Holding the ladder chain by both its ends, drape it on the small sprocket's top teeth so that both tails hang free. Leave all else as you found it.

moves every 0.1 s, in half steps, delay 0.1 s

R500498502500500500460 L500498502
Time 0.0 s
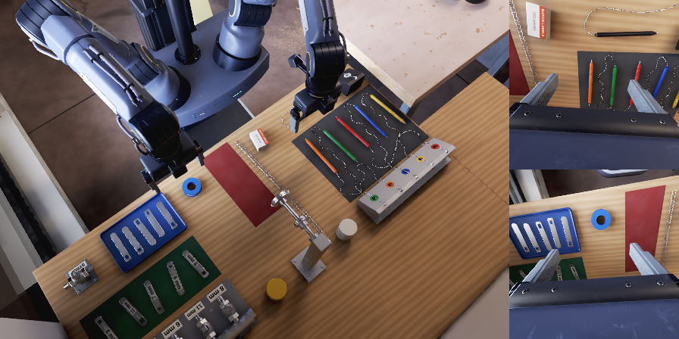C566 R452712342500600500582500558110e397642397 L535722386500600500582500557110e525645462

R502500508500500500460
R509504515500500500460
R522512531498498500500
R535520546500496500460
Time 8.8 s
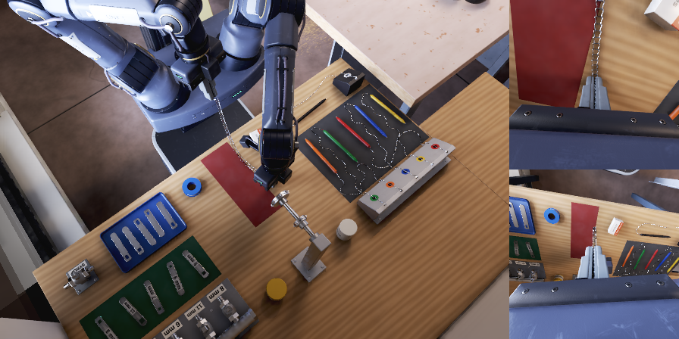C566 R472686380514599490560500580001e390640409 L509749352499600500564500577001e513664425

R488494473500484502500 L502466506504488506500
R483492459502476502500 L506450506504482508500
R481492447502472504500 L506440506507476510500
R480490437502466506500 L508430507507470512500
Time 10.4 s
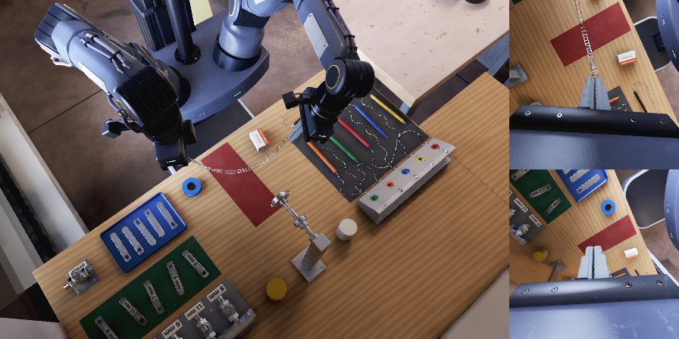C566 R460678333505600501475500597001e407645387 L520698361460591494484500599001e523655440

R499488456498474504500 L523446519497470516500
R500490464498480504500 L519456515497476512500
R500494474500486502500 L517470509496482508500
R501498478502490500500e529514482 L510476507496486506500
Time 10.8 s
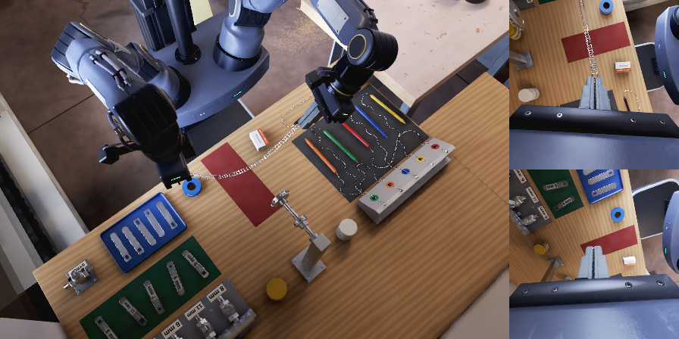C566 R460676325503600502461499592001e414650381 L524689363454587484467500594001e526653446

R501500478500490500500e544506497 L510476505496486506500
R503494480496488500500e557500509 L512476505496486508500
R505488476492486500500e559504508 L518472505496484508500
R506490472492486498500e558510500 L520470503496484508500
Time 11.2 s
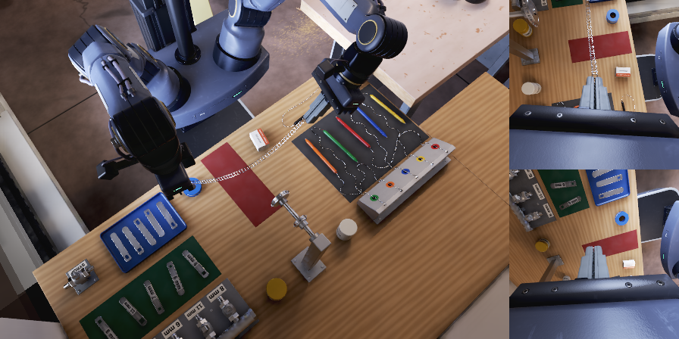C566 R461676320503600500453501588001e424650381 L528684364452584477457500590001e528652449

R506494468490486499500e554516495 L518470501494484508500
R509494457486486497500e541522483 L526468496493482510500
R517490445478484495500e525524476 L533462490491478515500
R524492434469484492500e515518481 L543466477491478515500
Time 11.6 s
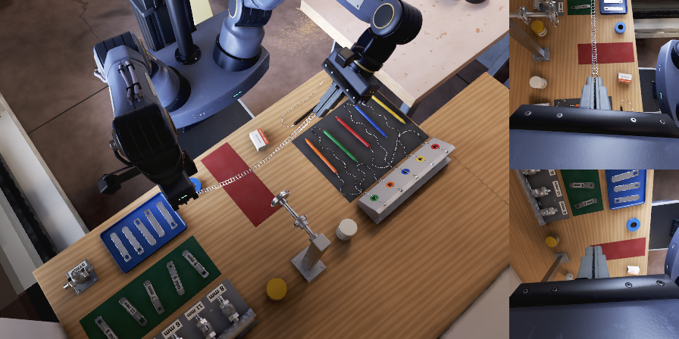C566 R463674311505599490444511582001e433654379 L533677362449579466445500583001e530652451

R534494432467488490500e509514489 L548474465489484515500
R542496433467492488500e511512491 L551484451485486513500
R550498431467496486500 L552494441481486511500
R550502437471500486500 L548502439477486509500
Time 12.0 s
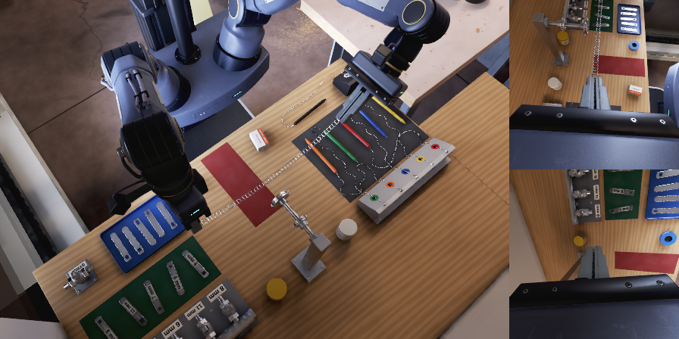C566 R472674296515594468440534573001e435657377 L544674352446570452435503576001e536661442

R547504443475500485500 L547506443476486507500
R539508450479500487500 L541510451478486505500
R533514456483500489500 L534514458482488503500
R526516466488502493500 L526516466486490501500
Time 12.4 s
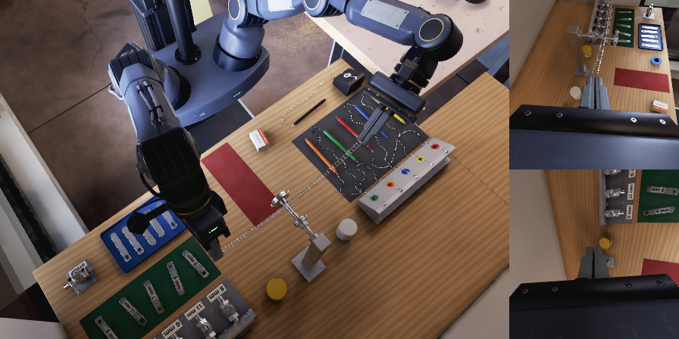C566 R481676284522586455444549566001e437660374 L553676341449559438428511569001e540668438

R519516477492500494500 L519516477492492500500
R511512487 L511512487
R504506494498500498500 L506506494498498498500
R502502500 L502504498
